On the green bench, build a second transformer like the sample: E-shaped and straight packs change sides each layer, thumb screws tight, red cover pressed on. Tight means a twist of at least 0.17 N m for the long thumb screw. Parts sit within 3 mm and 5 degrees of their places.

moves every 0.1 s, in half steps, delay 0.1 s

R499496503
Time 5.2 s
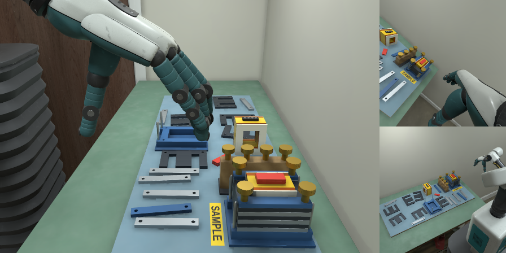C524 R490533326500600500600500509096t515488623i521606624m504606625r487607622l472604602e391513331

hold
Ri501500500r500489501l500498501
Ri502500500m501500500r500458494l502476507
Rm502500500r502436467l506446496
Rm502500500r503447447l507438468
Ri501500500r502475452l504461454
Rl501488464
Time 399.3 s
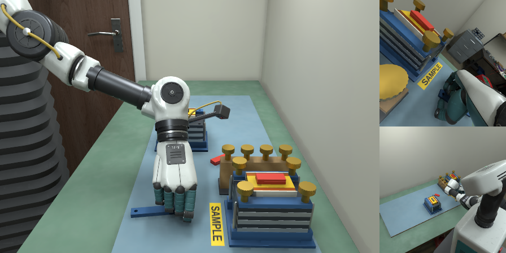C524 R499599368500600499512499401015t517526606i517568608m506544574r490540566l478539559e422523416

Ri500495500
Rt500502500i500495500
Ri501495500
Rt500496500i501495500
R497498503t500504497i501494496m500500499r500500499l501500499
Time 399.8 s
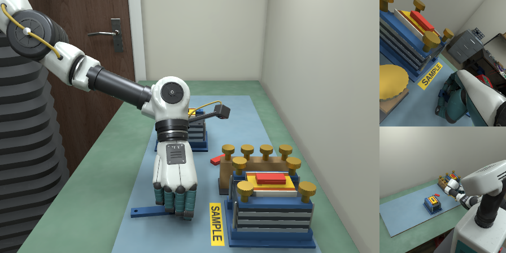C524 R499599368500600499512499401007t518530607i518562608m506544574r490540566l478539559e422523416

Rt501513493i502488492m500500497r500500497l501500497
R497498503t502521490i503484489
Rm500500497r500500497
Rt502520490i504481489m500500497r500500497l501500498
Rm500500497l501500498
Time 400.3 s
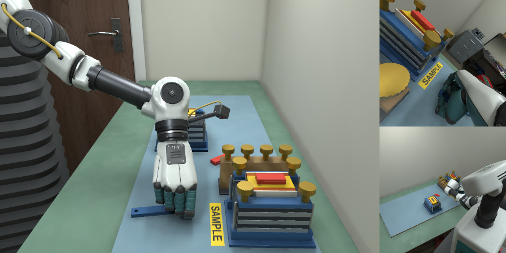C524 R499599368500600499512499401006t518531606i519561607m507544571r490540563l479539557e422523417

Rt502520489m500500497r500500497l500500498
R496500499m500500497r500500497l500500498
hold
R496498499m500500497r500501497l500501498
hold
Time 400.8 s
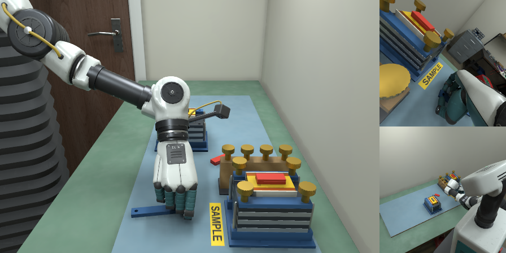C524 R499599368500600499512499401006t517531606i518561608m507544567r490540559l479539553e423523417

Rm500500497l500501498
hold
Rm500501498r500501499l500501499
hold
R498492501
R496476501r499501499
R496454499
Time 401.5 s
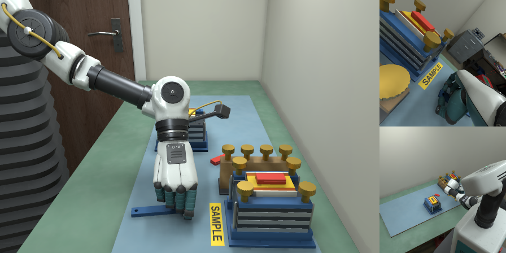C524 R499598368500600499512499401006t518532607i518561608m507545563r490542556l478541551e423523417

R496426499
R498406505
R499402526501502502500
R504410552501504504500
R508430580502504506500
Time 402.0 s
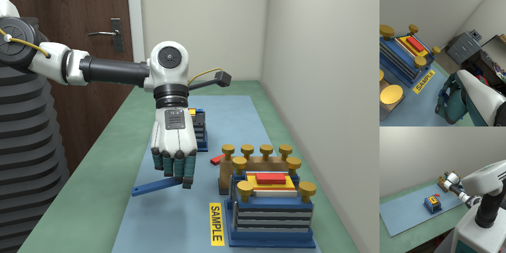C524 R499580370500600499511499401006t519532607i518561608m507545563r490542556l478541551e416526410

R512450598502504506500
R514460608502506506500
R514462608501506504500
R512462609503506503500
R510462605504504505500
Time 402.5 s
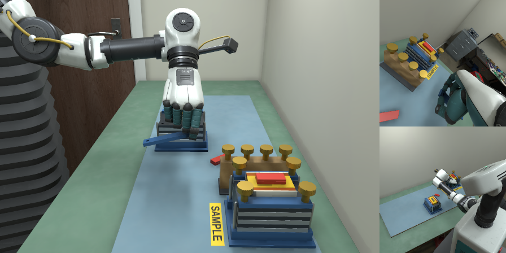C524 R502569395496600501507501400006t519532607i518561608m507545563r490542556l478541551e420527422

R510462605502504506500
R509464601502504506500
R508468593501504504500
R507472578501504504500
R505482560
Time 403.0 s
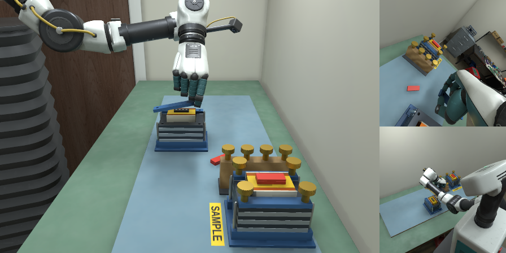C524 R505562419493600503503503400006t519532607i518561608m507545563r490542556l478541551e427523439

R502490542501502502500
R499494522
R499494509503500501500
hold
hold
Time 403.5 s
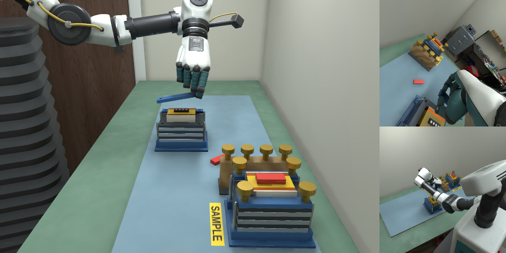C524 R506560426491600504502504400006t519532607i518561608m507545563r490542556l478541551e429520446

hold
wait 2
R498504505498498501500
R497512510
R497516514500496500500
R497516514499496498500
